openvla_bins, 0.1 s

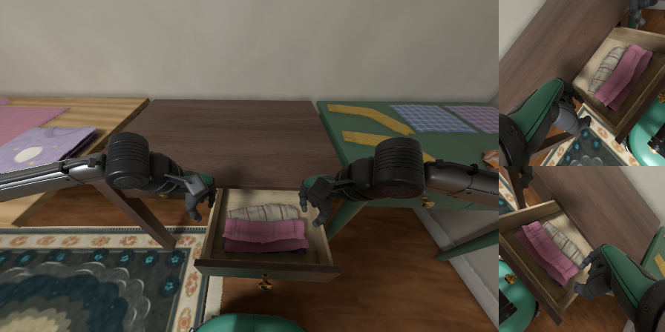R 148 118 402, 0 85 53, -31 -50 81, 18, tips 15 24 124, 15 70 125, 6 43 74, -10 40 66, -22 39 59. L -111 110 414, 0 85 53, -43 48 -76, 18, tips 15 -24 124, 15 -70 125, 7 -43 74, -10 -41 66, -21 -39 59. Base. Head 3 32. Camera 1195, -1 -70 -72

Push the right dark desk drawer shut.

128 128 128 128 128 128 48 128 128 128 128 128 128 128 128 128 128 128 128 128 128 128 128 128 128 128 128 128 47 128 128 128 128 128 128 128 128 128 128 128 128 128 128 128 119 134 128 128 128
